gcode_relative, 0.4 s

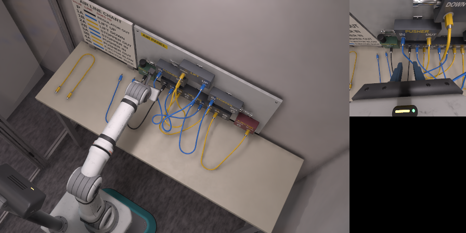R 596 57 1127, 54 8 -84, 14 -99 0, 28. Base. Camera 12 -357 2536, 35 17 -92, 53 -85 4

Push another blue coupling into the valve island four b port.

G91 G1 X26.3 Y86.1 Z-63.1 A-0.1 B-0.2 C2.7 S28.4
